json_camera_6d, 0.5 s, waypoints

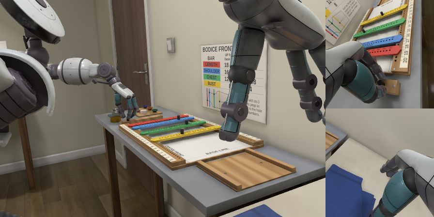R 146 13 358, 6 98 20, 93 -13 34, 119, tips 21 -14 152, 30 130 154, 6 130 155. L -185 33 1442, 7 98 21, -87 -5 50, 17, tips 22 -39 153, 29 -77 155, 6 -77 155. Camera 363, -6 -98 -20
{"right": {"position": [0.146, 0.013, 0.358], "rotation": [-0.356, -0.170, 0.919, 0.932, -0.129, 0.338], "gripper": 0.119, "thumb": [0.021, -0.014, 0.152], "index": [0.030, 0.130, 0.154], "middle": [0.006, 0.130, 0.155]}, "left": {"position": [-0.185, 0.033, 1.442], "rotation": [-0.496, 0.214, -0.841, -0.866, -0.047, 0.498], "gripper": 0.017, "thumb": [0.022, -0.039, 0.153], "index": [0.029, -0.077, 0.155], "middle": [0.006, -0.077, 0.155]}}

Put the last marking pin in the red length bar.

{"right": {"position": [0.146, 0.013, 0.358], "rotation": [-0.355, -0.170, 0.919, 0.933, -0.129, 0.337], "gripper": 0.119, "thumb": [0.021, -0.014, 0.152], "index": [0.030, 0.130, 0.154], "middle": [0.006, 0.130, 0.155]}, "left": {"position": [-0.185, 0.041, 1.443], "rotation": [-0.496, 0.215, -0.841, -0.865, -0.047, 0.499], "gripper": 0.010, "thumb": [0.022, -0.042, 0.153], "index": [0.029, -0.071, 0.155], "middle": [0.006, -0.072, 0.155]}}
